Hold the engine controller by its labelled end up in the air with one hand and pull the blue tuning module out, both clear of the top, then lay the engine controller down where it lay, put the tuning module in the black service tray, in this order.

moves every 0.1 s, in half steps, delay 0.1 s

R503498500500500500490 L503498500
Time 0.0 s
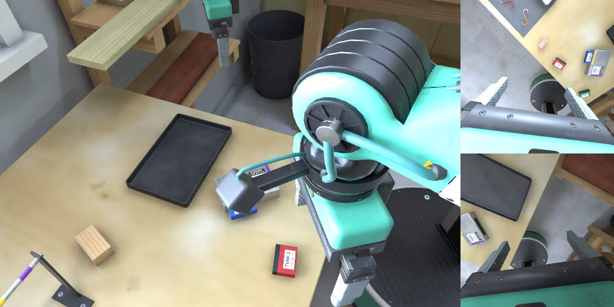C548 R488616430500600500482500598110e543572504 L520595298500600500482500598110e599553251

R504502493 L501500504501502501500
R509508480 L497504508503506506500
R516518459500498500500 L493510516507512513500
R523528438500496500500 L489516520511518520500
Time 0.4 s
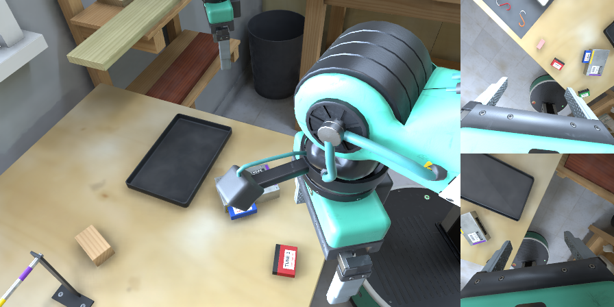C548 R489617427501600500482500598100e542572503 L519596300497600502485498599110e600554250

R529536424500494500500 L486522525514522523500
R530540417 L484524530515524524500
R530540414499496501500 L483524531517526526500
R532540415499494501500 L484522532517526526500
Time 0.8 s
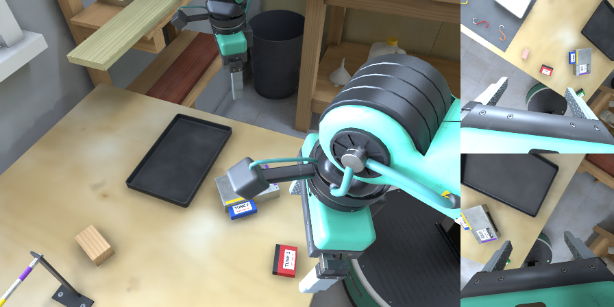C548 R495625410501600501479500598100e537575494 L516601305482597514504487599110e603559247

R532540415500494500500 L486520531517526526500
R530542417500494500500 L486520531514524526500
R529542415 L486522531514524526500
R530540417499496501500 L486522534517526526500e507532493
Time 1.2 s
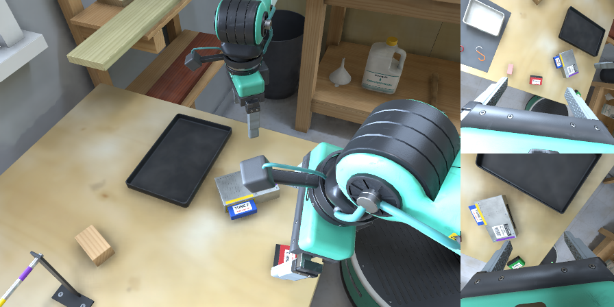C548 R501635391500600501475499597100e533580480 L512606312468590529526479594110e606566244

R532538418499494501500 L487520532517524526500e511528492
R529536421499494501500 L488518531515522524500
R523530438 L491512525511520520500
R517520458 L494508520508514514500
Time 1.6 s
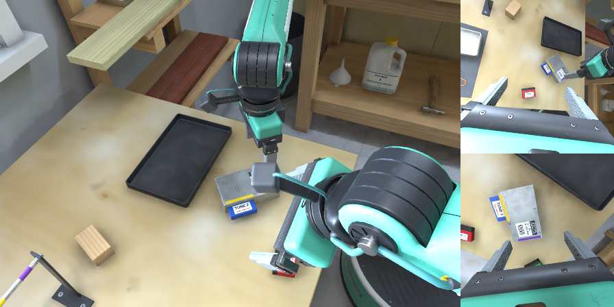C548 R507642375500600500471500596100e530585465 L509610318460580544544475586110e609573242

R510510479 L497504511504506507500
hold
R501498501500498500500 L501498504
L501498504500500500500
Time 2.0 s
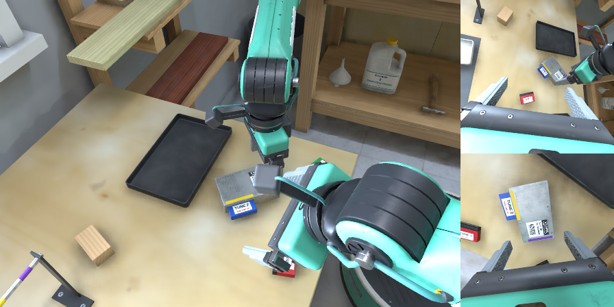C548 R509646368500600500471500596100e530586459 L508612320458576550552475582110e609576242

R501498501500500500494 L501498501500500500460
R501506501 L501500504501502501460
R501516501 L501500507501504504471
R501532504 L497504511504508507500
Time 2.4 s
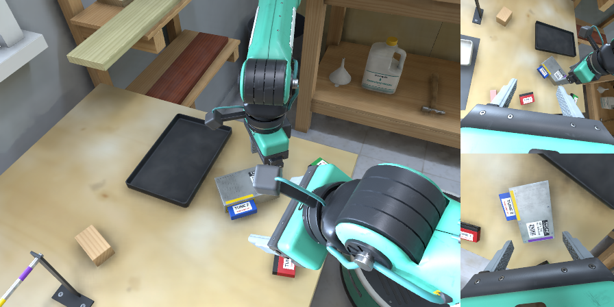C548 R509646368500600500470499596094e530587459 L508612320458575550552475582076e609576242

R501548504 L496506516507510510500
R500552503 L494510520508512514500
R501544501 L494510520508514514500
R501532501 L494510520508516514500
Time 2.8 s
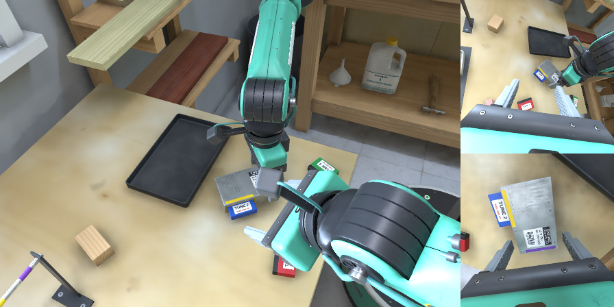C548 R509657369500600501470499596094e530592458 L506614324456569558561476575069e609579242

R501518501499500501460 L496510521510516516500
R501508501500500500460 L496510521510514516500
R501500501500500500460 L496510521508514514500
R501500501500500500490 L493510521508514514500
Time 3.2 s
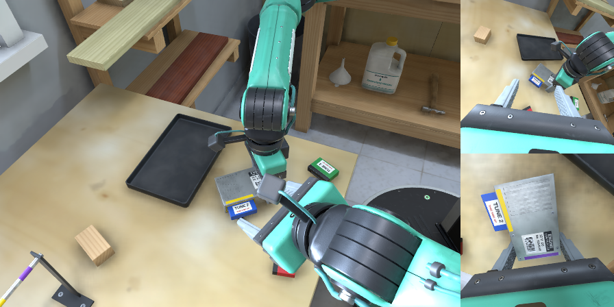C548 R509661368500600500470500596075e531594458 L505617328456560567572478566069e609585242

R501500501500500500490 L493512521510516516500
R503500503500500500490 L496510521510516516500
L497510520508514514500
R501494501 L496510521508514514500
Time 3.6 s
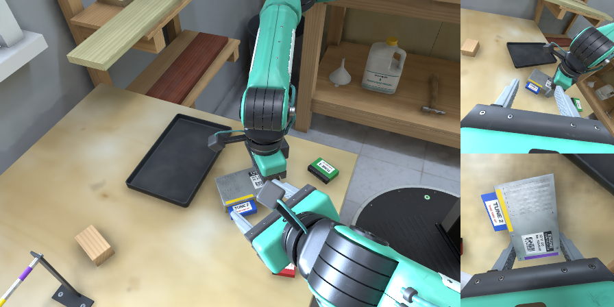C548 R509661368500600500470500596075e531594458 L503620331459550576581483556069e607593244

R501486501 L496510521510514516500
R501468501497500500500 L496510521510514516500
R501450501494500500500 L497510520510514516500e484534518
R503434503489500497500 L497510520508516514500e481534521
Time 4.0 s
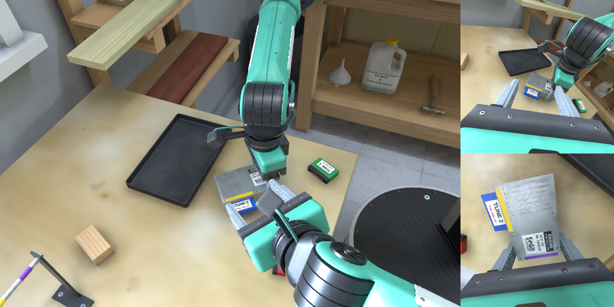C548 R509658368500600500470500596075e531593459 L502622335462541583588488547069e606601246

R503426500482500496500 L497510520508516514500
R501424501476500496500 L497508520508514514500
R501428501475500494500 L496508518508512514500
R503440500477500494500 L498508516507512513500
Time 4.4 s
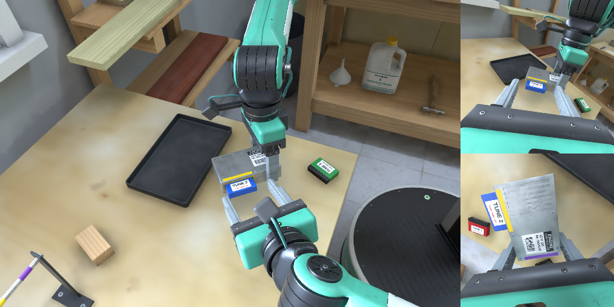C548 R509642368504599485471516594075e531589465 L500625339468531590594496534069e603609250

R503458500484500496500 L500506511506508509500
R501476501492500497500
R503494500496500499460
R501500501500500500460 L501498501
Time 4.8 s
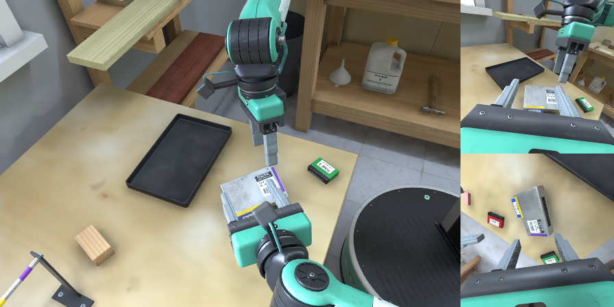C548 R509634368507597475471526592065e531588470 L500626341471526592595500530069e602614253

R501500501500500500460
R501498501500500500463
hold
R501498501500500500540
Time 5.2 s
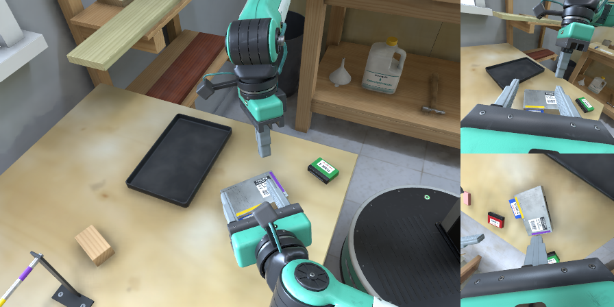C548 R509634368508597475472526592000e531588470 L500626341471526592595500530069e602614253

R503502500501500501540 L503496500
R504506499504498501540 L504496496
R506512497510496504540 L506494489
R509518494514494506540 L507492482
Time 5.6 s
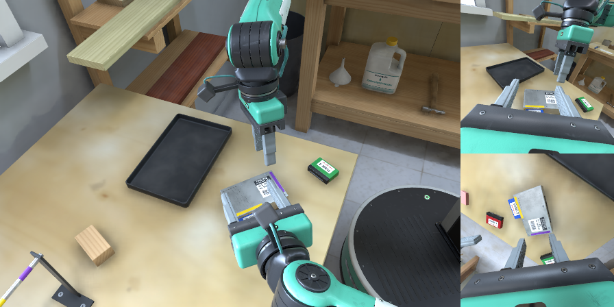C548 R509635368507597477471524593044e531588469 L500626340471526592595500530069e602613253

R510524490517492506535 L510492479
R509526489518492507500 L510492479
R509526492518492507500 L507492484
R509524492517492506500 L504494490
